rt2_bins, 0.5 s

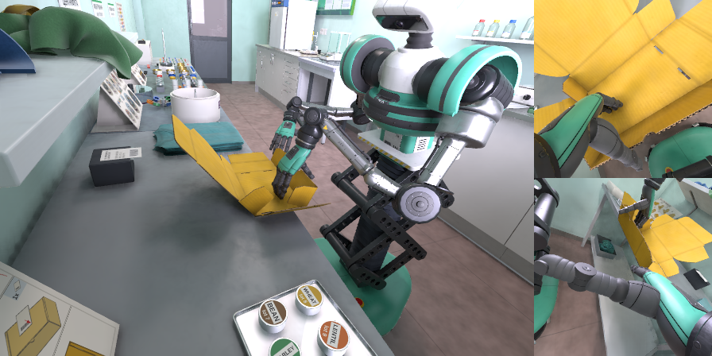R 289 -290 767, 8 11 -99, 57 81 13, 96, tips 122 1 32, 26 140 102, 4 153 102, -18 145 97, -39 121 88. L 396 25 818, -35 -1 -93, -93 -3 35, 96, tips 15 12 123, 21 -105 125, 4 -106 125, -13 -107 121, -28 -104 102. Base. Camera 733 662 1244, -31 -81 -50, -95 32 7

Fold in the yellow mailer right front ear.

0 129 129 127 128 128 128 0 128 128 128 128 128 128 128 128 128 128 128 128 128 128 128 129 128 125 128 128 128 2 128 128 128 128 128 128 128 127 128 128 128 128 128 128 128 128 128 128
